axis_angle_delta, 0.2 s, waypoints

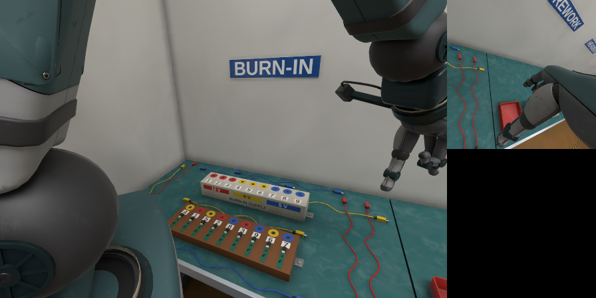R 564 19 298, 0 0 -100, 100 0 0, 72, tips 15 -12 123, 16 106 124, 6 44 74. Base. Camera 159 -185 508, 29 87 -39, 94 -34 -6

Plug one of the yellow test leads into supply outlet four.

position: 0.0 0.0 0.0; rotation: -0.51 -0.27 -0.82 0.1; gripper: 7.1; thumb: 0.0 0.0 0.0; index: 0.0 0.0 0.0; middle: 0.0 0.0 0.0
base: 0.0 0.0 6.8
